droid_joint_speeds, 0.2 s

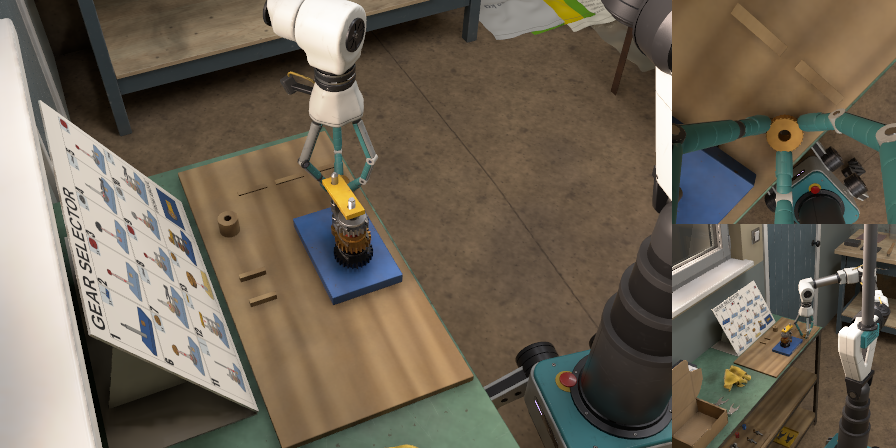R joints 109 59 -112 106 -86 79 27, 492 -248 27, 0 0 -100, -95 -32 0, 26, tips 0 -19 199, 18 10 199, -16 10 199. Torso joints 291. Base. Camera 675 654 911, -13 -67 -73, -97 23 -4

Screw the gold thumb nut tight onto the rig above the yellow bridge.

[0.14, 0.01, 0.06, 0.01, 0.12, 0.16, -0.09, 0.94, 0.000, 0.000, 0.000, -0.006, 0.000, 0.000, 0.000, 0.000, 0.000, -0.003, 0.000, 0.000, 0.00]
